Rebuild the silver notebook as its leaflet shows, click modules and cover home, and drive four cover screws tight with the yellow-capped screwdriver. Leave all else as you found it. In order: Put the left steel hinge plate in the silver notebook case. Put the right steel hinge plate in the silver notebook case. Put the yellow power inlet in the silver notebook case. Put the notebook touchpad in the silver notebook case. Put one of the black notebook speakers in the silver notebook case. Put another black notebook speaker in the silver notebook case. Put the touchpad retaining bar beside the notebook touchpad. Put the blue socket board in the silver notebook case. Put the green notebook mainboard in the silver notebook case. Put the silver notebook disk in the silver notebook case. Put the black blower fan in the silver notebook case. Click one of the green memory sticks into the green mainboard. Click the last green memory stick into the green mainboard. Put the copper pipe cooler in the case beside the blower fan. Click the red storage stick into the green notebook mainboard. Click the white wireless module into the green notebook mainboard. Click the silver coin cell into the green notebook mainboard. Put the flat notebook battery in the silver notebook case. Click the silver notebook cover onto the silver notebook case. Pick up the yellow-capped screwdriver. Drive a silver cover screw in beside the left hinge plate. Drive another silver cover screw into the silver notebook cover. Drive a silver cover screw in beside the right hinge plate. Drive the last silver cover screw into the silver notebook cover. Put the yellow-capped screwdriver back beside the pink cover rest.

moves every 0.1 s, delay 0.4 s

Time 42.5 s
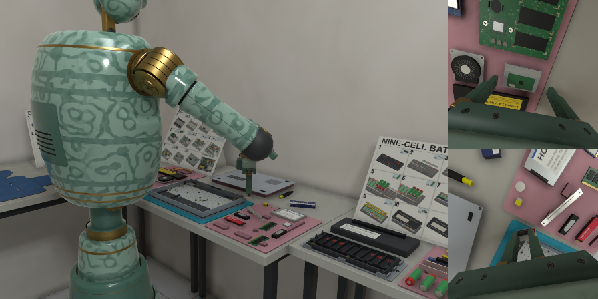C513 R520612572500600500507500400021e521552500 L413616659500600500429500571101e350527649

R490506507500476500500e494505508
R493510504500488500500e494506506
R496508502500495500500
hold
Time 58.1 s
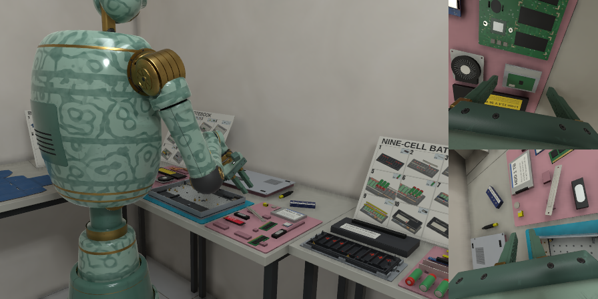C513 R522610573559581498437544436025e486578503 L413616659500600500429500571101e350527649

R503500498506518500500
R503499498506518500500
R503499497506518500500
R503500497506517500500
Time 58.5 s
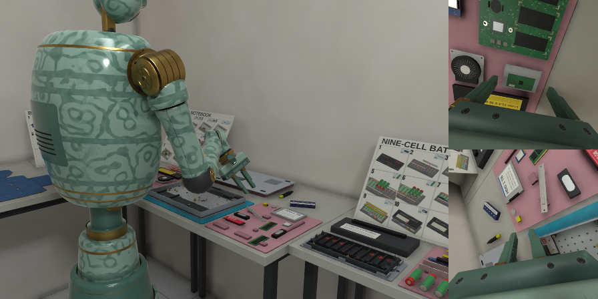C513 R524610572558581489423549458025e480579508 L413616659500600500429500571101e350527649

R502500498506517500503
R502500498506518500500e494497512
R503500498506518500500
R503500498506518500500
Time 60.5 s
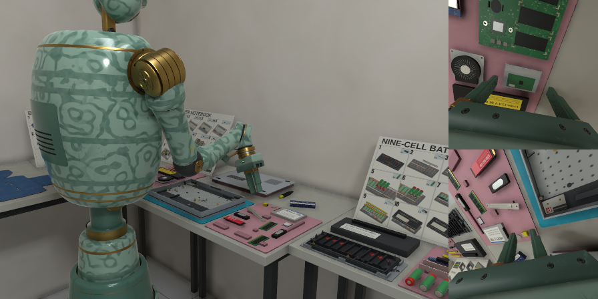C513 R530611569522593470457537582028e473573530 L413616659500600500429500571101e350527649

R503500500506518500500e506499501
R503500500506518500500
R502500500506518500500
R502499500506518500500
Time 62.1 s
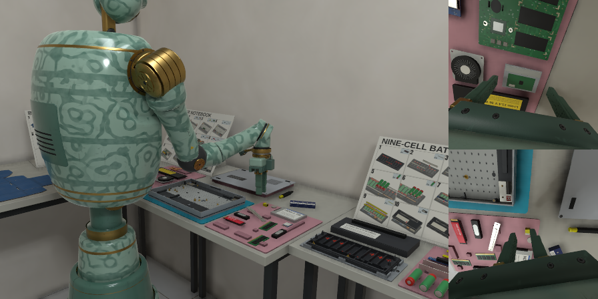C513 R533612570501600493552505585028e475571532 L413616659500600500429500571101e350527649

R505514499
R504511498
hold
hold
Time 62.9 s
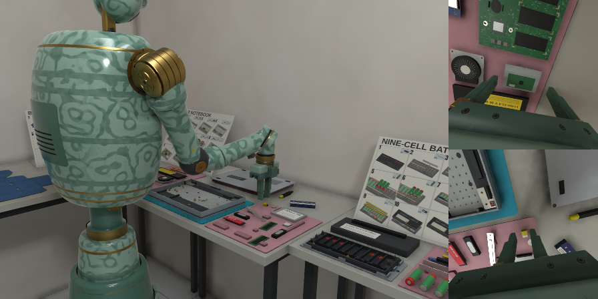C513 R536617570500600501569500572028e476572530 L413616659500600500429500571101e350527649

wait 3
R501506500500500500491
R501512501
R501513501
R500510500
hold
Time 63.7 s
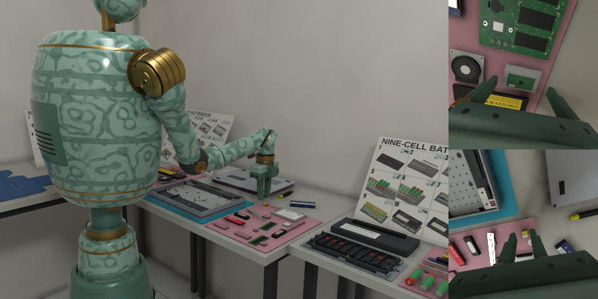C513 R536618570500600501569500572019e477572529 L413616659500600500429500571101e350527649

hold
hold
R500500500500500500481
hold
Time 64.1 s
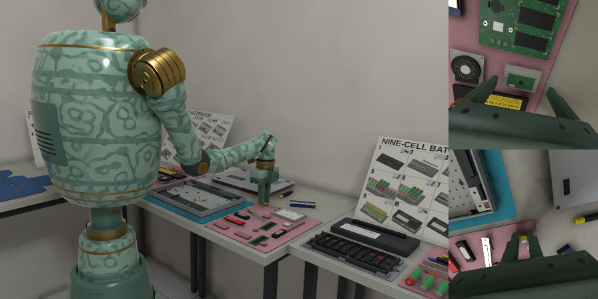C513 R536622570500600500569500572019e478572528 L413616659500600500429500571101e350527649

hold
hold
hold
hold
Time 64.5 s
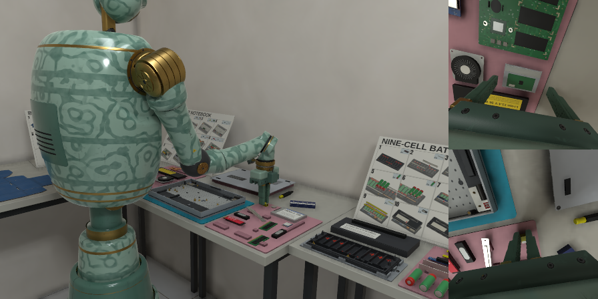C513 R536622570500600500569500572012e478572527 L413616659500600500429500571101e350527649

R500490500
R499480500
R494475503500495500500
R488477506499489500500e492498508
R481485511499479500500e495502498
R475495515500470500500e495505493
R470499517500464500500e494505492
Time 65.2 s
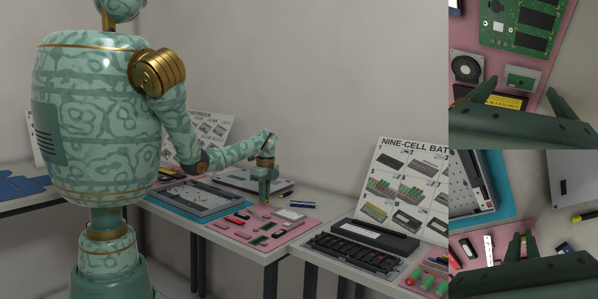C513 R535615571500600501568499574012e476571531 L413616659500600500429500571101e350527649

R468500518500462501500e498506490
R467500518500462501500e500505491
R467501518500462501500e499503495
R467500519500462501500e498501498
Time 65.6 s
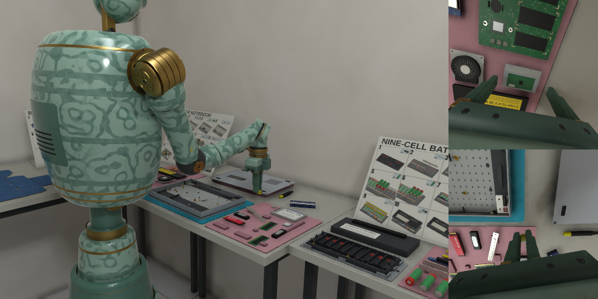C513 R525611577501600501534499594012e473573529 L413616659500600500429500571101e350527649

R467500519500462501500
R467500519500462501500
R468500519500463501500
R468500519500463500500
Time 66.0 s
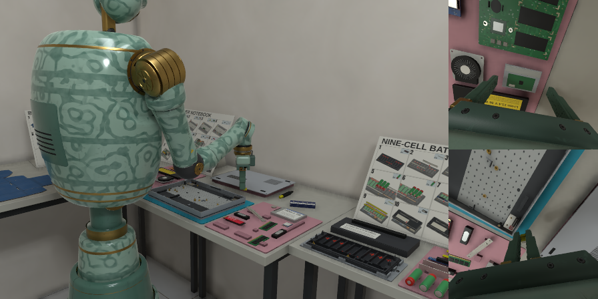C513 R513612584500600500485500599012e472574526 L413616659500600500429500571101e350527649

R467500519500463500500e505497504
R467500519500462501500
R468500519500463501500
R468499519500463501500
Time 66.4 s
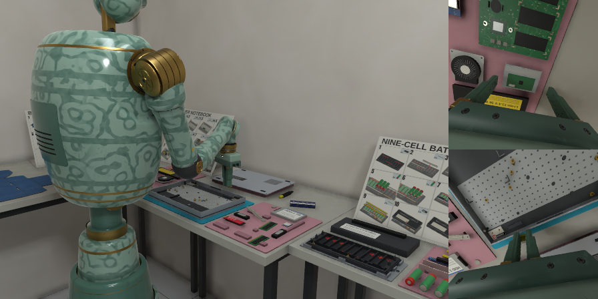C513 R498612593500600500430500572012e472574527 L413616659500600500429500571101e350527649

R467499519501463501500
R467499519501462501500
R468499518500462500500
R468499518500463500500
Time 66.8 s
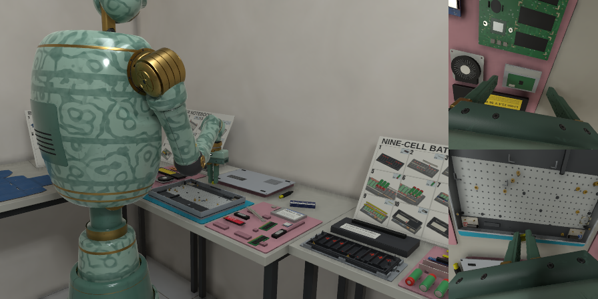C513 R486612600500600500405500531012e474572531 L413616659500600500429500571101e350527649

R468500518500463501500
R471499517500463501500
R475500515501467500500
R483505510501479500500
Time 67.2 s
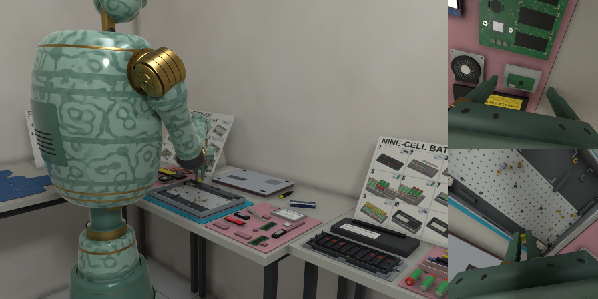C513 R472612608500600500403500476012e474567538 L413616659500600500429500571101e350527649

R489510506e502494506
R496508502
R499503500500500501500
hold
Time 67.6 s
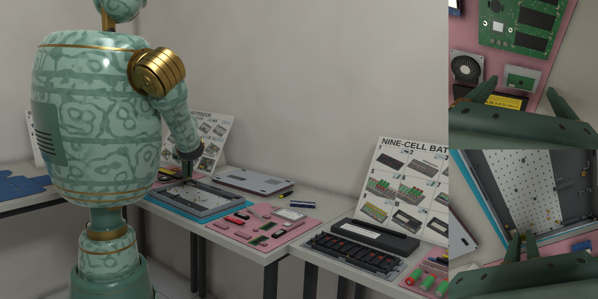C513 R460612615500600500426500432012e472563544 L413616659500600500429500571101e350527649

hold
hold
hold
hold
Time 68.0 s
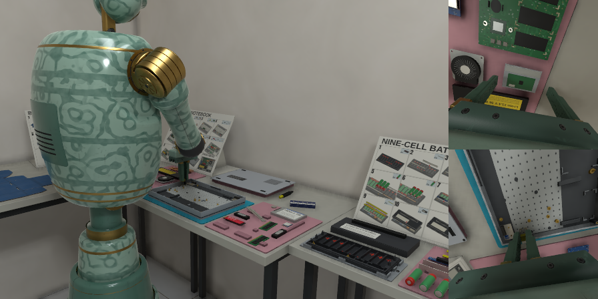C513 R459615616499600500429499430012e473562545 L413616659500600500429500571101e350527649

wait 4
R501503499
R501507499500499499500
R501509499
R500508500
R500507499
R500506500
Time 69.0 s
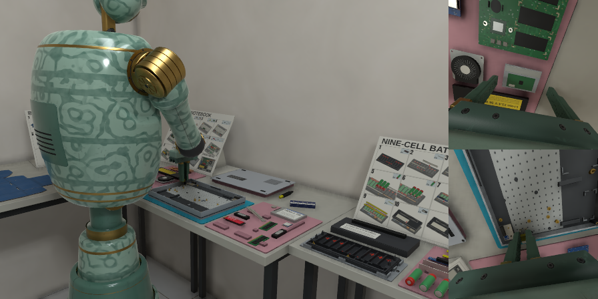C513 R459617616500600500429500430012e473562545 L413616659500600500429500571101e350527649

R500504500
R500505500
hold
hold
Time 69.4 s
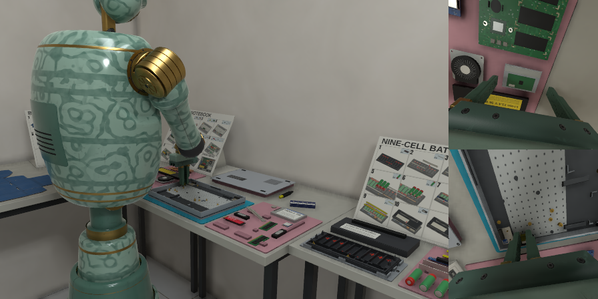C513 R459619616500600500429500429012e473562545 L413616659500600500429500571101e350527649

hold
R500500499 L500500500
R500495500
R500490500
R500488500
R500492499
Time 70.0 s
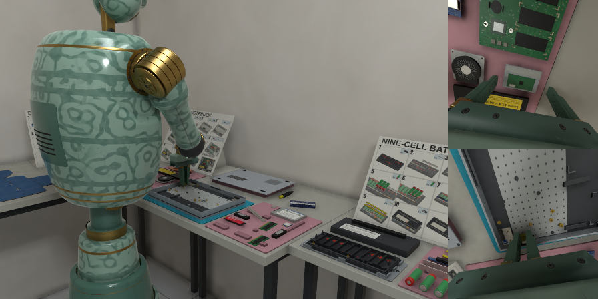C513 R459619616500600500429500430012e473562545 L413616659500600500429500571101e350527649

hold
hold
hold
hold
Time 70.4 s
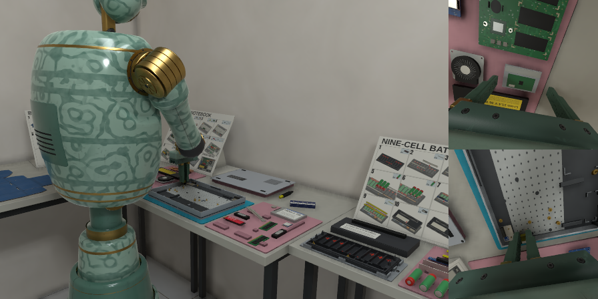C513 R459616616500600500429500429012e473562545 L413616659500600500429500571101e350527649

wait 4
R500505500
R499509500500501501500
R499509500
R500508499
R500506499
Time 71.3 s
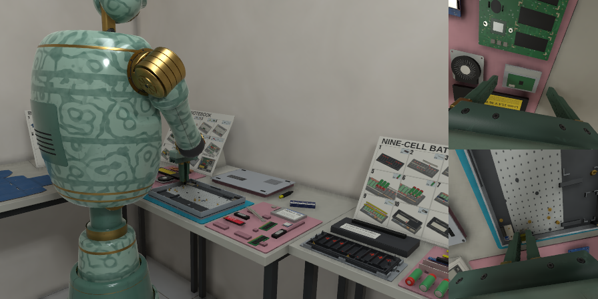C513 R459616616500600500429500429012e473562545 L413616659500600500429500571101e350527649

R500506499
hold
hold
hold
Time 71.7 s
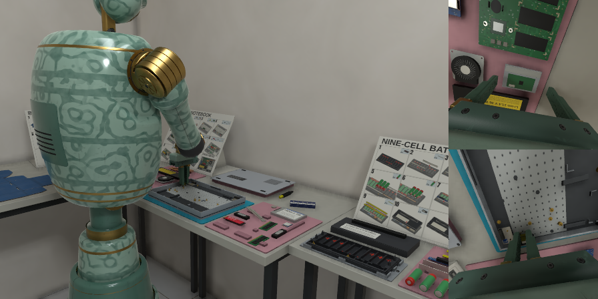C513 R459619616499600500429499430012e473562545 L413616659500600500429500571101e350527649

R500500499
R500495499
R500490499
R500488500
R500493499
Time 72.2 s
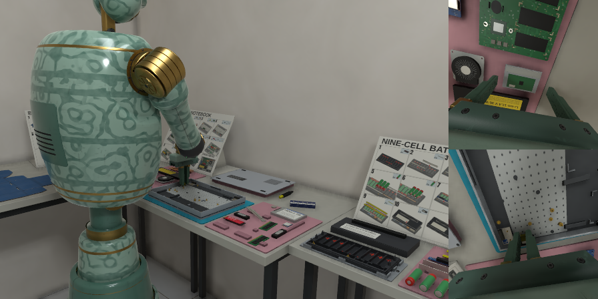C513 R459619616499600500428500430012e473562545 L413616659500600500429500571101e350527649

R500497500
hold
hold
hold
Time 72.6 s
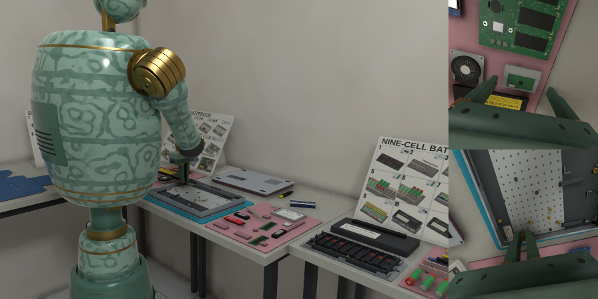C513 R459616616499600500429499430012e473562545 L413616659500600500429500571101e350527649

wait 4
R500504499499500499500
R500509499
R500509499
R500507499
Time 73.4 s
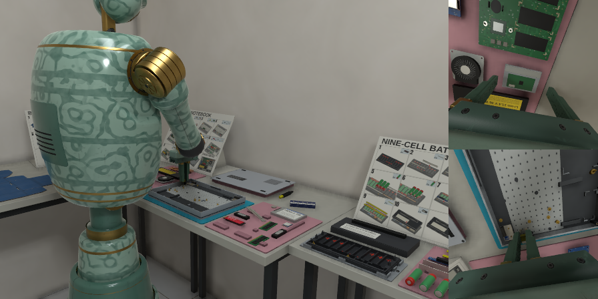C513 R459616616499600500429499430012e473562545 L413616659500600500429500571101e350527649

R500506499
R500505500
hold
hold
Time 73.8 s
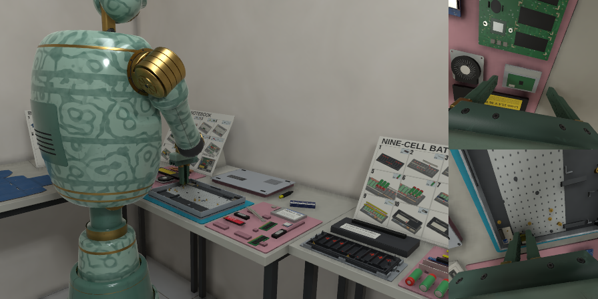C513 R459619616500600499429499430012e472562545 L413616659500600500429500571101e350527649

hold
R500502500500500500510
R500502500500500500504
hold
hold
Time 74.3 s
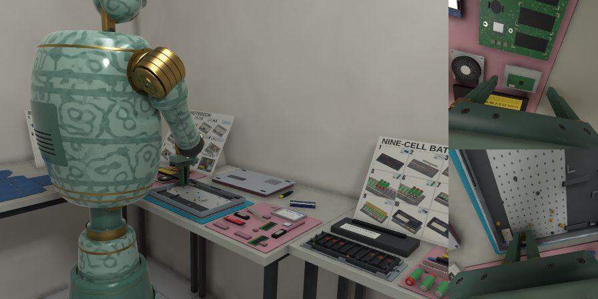C513 R459620616500600499428499430012e472562545 L413616659500600500429500571101e350527649

R500499500500500500497
hold
hold
hold
R500490500 L500505498500500499492
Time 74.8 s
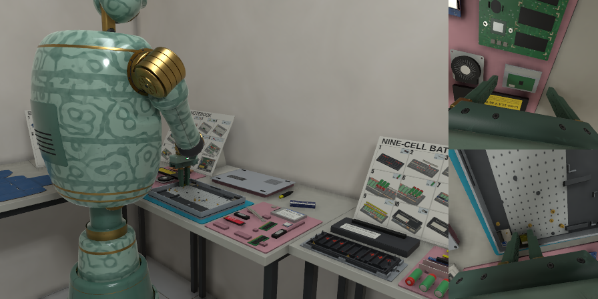C513 R459621616500600498429499430018e472561545 L413616659500600500429500571101e350527649

R501480498501500500510 L500511497500500499489
R506477492500504499504 L501513496500500500500
R513481484500510499505 L501513497
R521490473500517500500 L500510498
R528497464500522500514e513521467 L500507499
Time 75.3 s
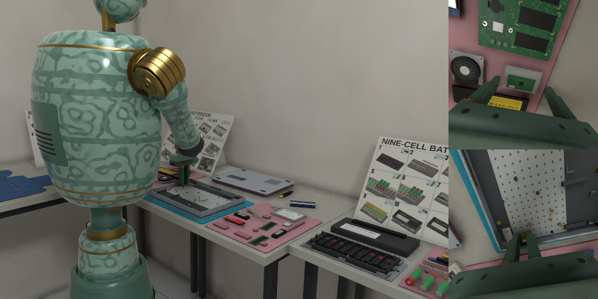C513 R459616616500600499429499430020e473562545 L413618658500600500429500571090e350528649

R532500459499524500500
R533501458499525500507 L500500500500500500460
R534501457499527500500 L499500500500500500460
R534501456499527500507 L500500500500500500460
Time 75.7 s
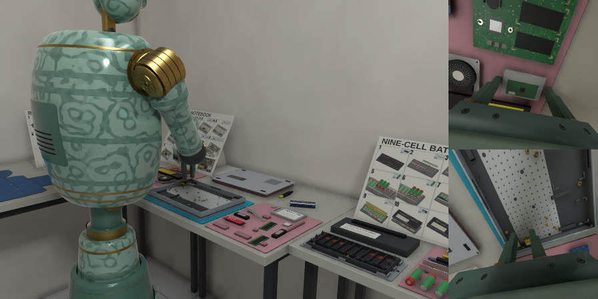C513 R469611604500600500413500451033e476569535 L414623658500600500429500571090e352530649

R535501456499527500500 L500500499500500500490
R535501456499527499507 L500500499500500500490
R535500456499527499500e521503460 L500500500500500500490
R535500456500527500507e538495455
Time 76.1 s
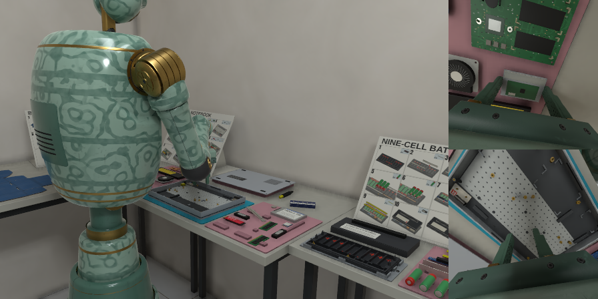C513 R483611586499600500401499487047e479576518 L413623658500600500429500571083e352530649

R535501457500526500500e543488453
R534501457500526500507e531488455
R534500458499526500500e517490459
R532500459500526500505e508492463
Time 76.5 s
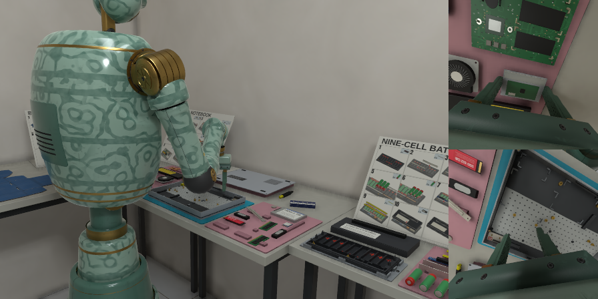C513 R497611568500600501403500526061e487578501 L413623658500600500429500571083e352530649

R527501466500522500500e504494469
R521505473500517500500e500496477
R513511484499510500500e496500487
R506515492e493502494
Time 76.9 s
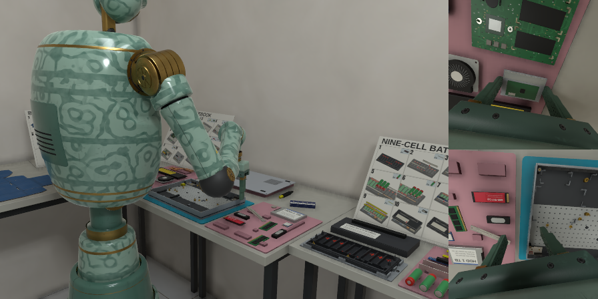C513 R509611552500600500417500556073e496573483 L414623658500600500429500571083e352530649

R501511497
hold
hold
hold
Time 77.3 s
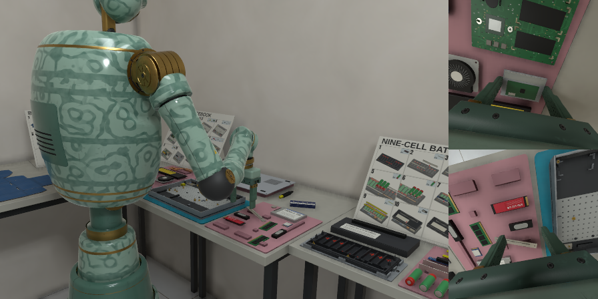C513 R515616545499600500428500569073e494573476 L414623658500600500429500571083e352530649

L499490499
L501480497
L508476486
L515480472
L521488461
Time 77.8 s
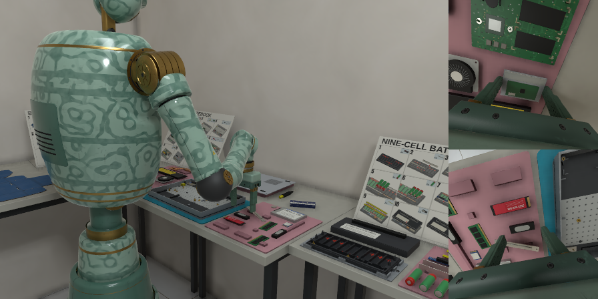C513 R515617544500600500427500569073e494573476 L413623658500600500429500571083e351529649

L525496455e522507504
L527500453e528510504
L527500452
L526500452
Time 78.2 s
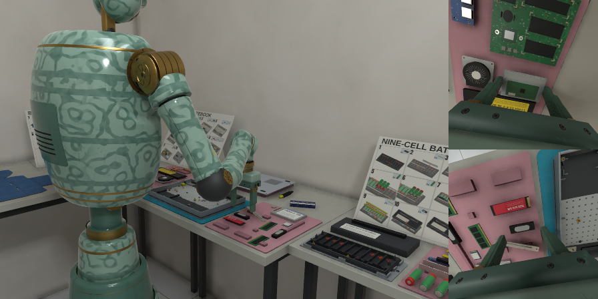C513 R515617544500600500427500569073e494573476 L418614650500600500429500571083e353528650

L526500452
L526500452
L526499452
L526499452
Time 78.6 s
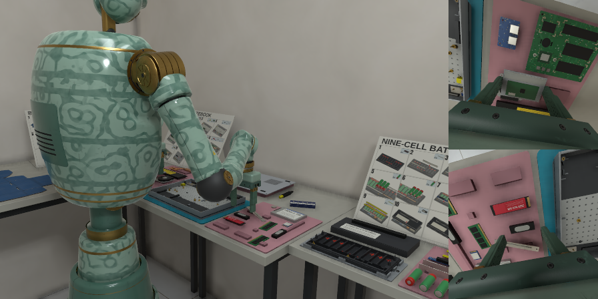C513 R515617544500600500427500569073e494573476 L430613627500600500429500571083e366533650

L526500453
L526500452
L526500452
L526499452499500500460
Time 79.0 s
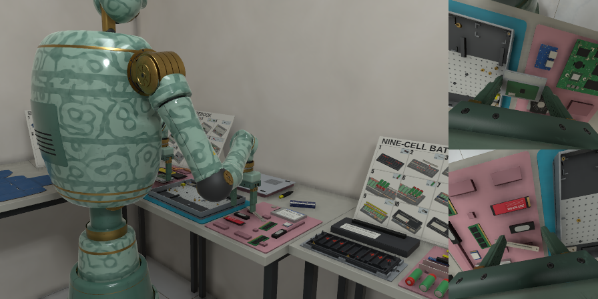C513 R515617544500600500427500569073e494573476 L441613607500600500429500571083e383540647

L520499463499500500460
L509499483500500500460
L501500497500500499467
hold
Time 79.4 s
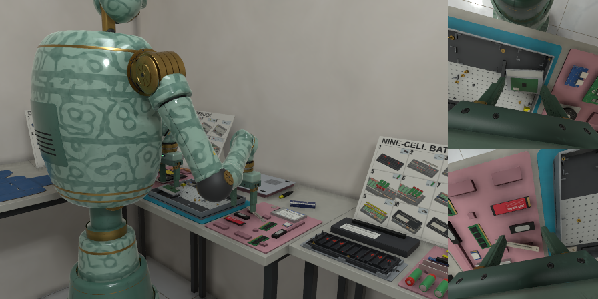C513 R515617544500600500427500569073e494573476 L450614589500600500429500571070e402545638

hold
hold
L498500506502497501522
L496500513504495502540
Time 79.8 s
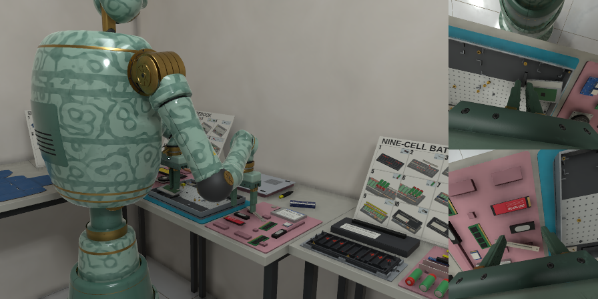C513 R515617544500600500427500569073e494573476 L454613582500600500429500571000e406545636

L495500518505493503540
L494500520506492503540
L494501520507491503538
L494501519506492503528
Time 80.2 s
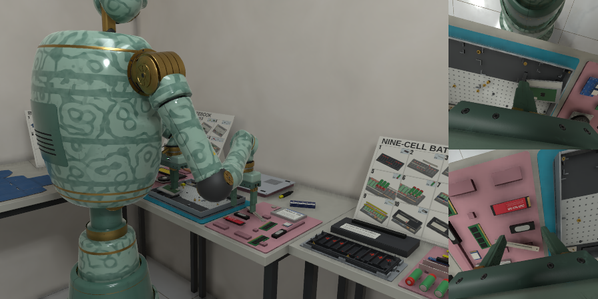C513 R515617544500600500427500569073e494573476 L453613584499600502427498569016e406545636

L495500518505493503500
L496499515505494503500
L498500508503496502500
L499500502
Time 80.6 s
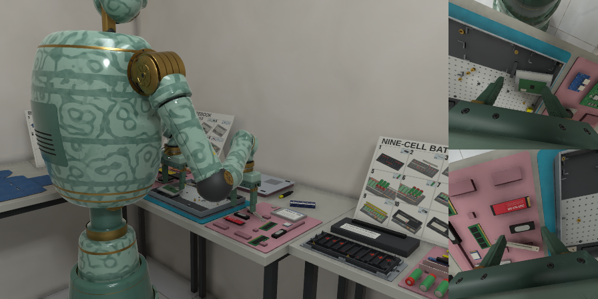C513 R515617544500600500427500569073e494573476 L451614593494599511419489558097e405542638

hold
hold
L500499500
hold
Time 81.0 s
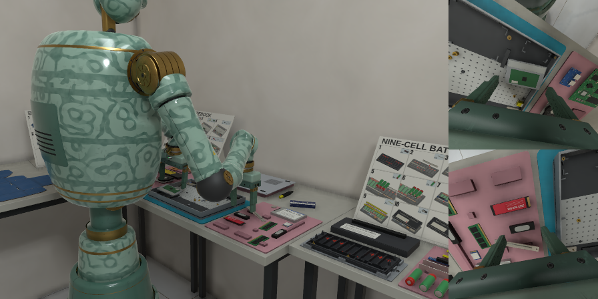C513 R515617544500600500427500569073e494573476 L450614597490598515416484552097e406541639

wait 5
L499507501501500500492
L499514502
L498514501500500501500
L498510501
L499505501
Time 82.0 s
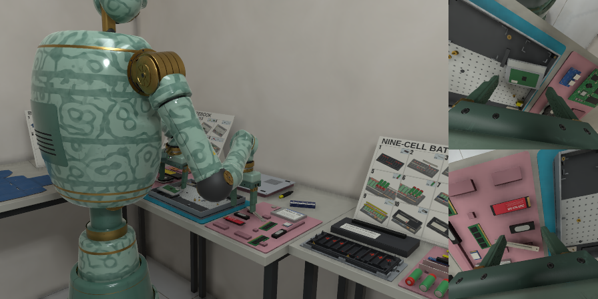C513 R515617544500600500427500569073e494573476 L450614597491598515416484552097e406541639

hold
hold
L500500500500500500460
L500500500500500500460
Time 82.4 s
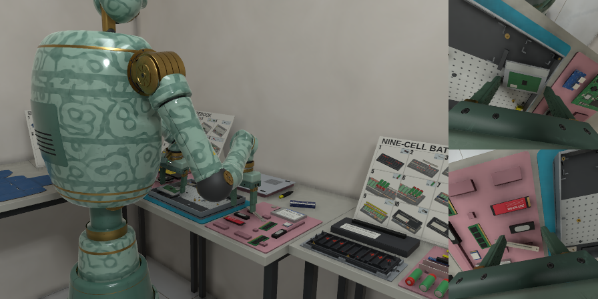C513 R515617544500600500427500569073e494573476 L449620598489598515417483552089e405544638

L500500499500500499490
L500500499500500499490
L499500500500500500490
hold
